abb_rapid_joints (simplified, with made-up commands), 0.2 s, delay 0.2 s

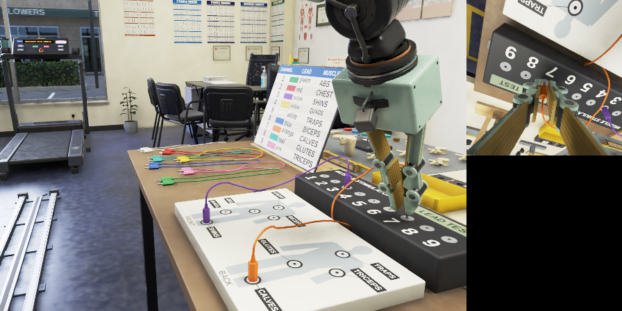R joints 42 66 58 33 48 -83, 932 -640 885, 42 16 -89, -34 94 0, 12. Torso joints 164. Base. Camera 454 -1122 1117, 33 91 -25, 94 -34 0
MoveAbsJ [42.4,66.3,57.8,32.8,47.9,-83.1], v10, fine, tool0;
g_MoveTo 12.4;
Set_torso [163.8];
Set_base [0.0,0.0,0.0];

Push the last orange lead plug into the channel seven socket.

MoveAbsJ [42.4,66.4,57.9,32.9,47.5,-83.3], v10, fine, tool0;
g_MoveTo 0.0;
Set_base [-0.1,-0.2,0.0];
